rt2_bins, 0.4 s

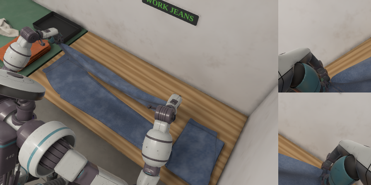R 721 -473 197, 32 0 -95, 95 0 32, 0, tips 22 55 150, 31 71 154, 6 68 153. L 710 503 173, 31 0 -95, -95 0 -31, 0, tips 23 -54 150, 32 -71 154, 6 -67 153. Base. Camera -25 -688 1348, 50 31 -81, 58 -81 4

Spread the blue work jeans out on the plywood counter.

0 126 128 128 128 128 128 255 128 128 128 128 128 128 128 128 128 126 128 128 128 128 128 255 128 128 128 128 128 128 128 128 128 128 128 128
